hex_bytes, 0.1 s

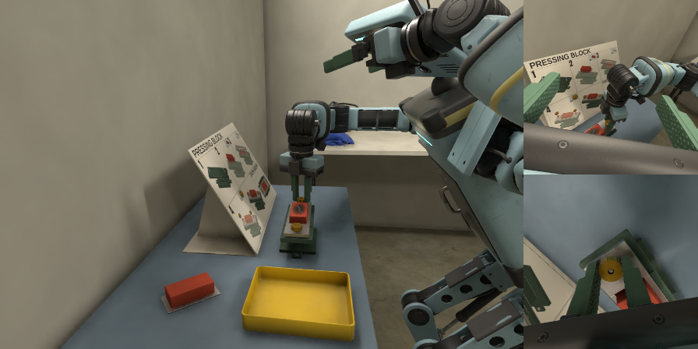R 100 337 855, 0 100 0, 83 0 -55, 25. L 173 -5 651, -53 25 81, 84 3 54, 110. Base. Camera 1229, -1 30 95, 100 3 0

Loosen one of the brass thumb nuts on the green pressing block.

7FC7F980080C804951D49800800800800800800000800800800
